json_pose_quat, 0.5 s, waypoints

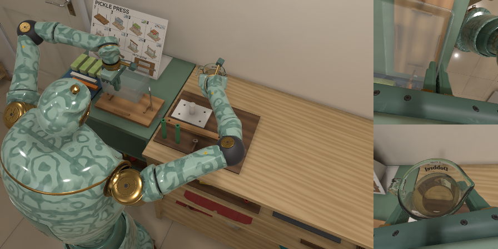R 699 -176 204, 73 36 -58, 44 -90 0, 85. L 437 135 188, -1 0 -100, -99 -16 1, 3. Base. Camera -149 -571 1123, 51 31 -81, 55 -84 2
{"right": {"position": [0.699, -0.176, 0.204], "rotation": [0.104, -0.865, -0.200, -0.448], "gripper": 0.085}, "left": {"position": [0.437, 0.135, 0.188], "rotation": [0.001, 0.761, -0.649, -0.002], "gripper": 0.003}, "base": [0.000, 0.000, 0.000]}

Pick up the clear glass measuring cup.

{"right": {"position": [0.698, -0.176, 0.206], "rotation": [0.105, -0.865, -0.200, -0.449], "gripper": 0.075}, "left": {"position": [0.437, 0.135, 0.129], "rotation": [-0.002, 0.761, -0.648, -0.003], "gripper": 0.000}}
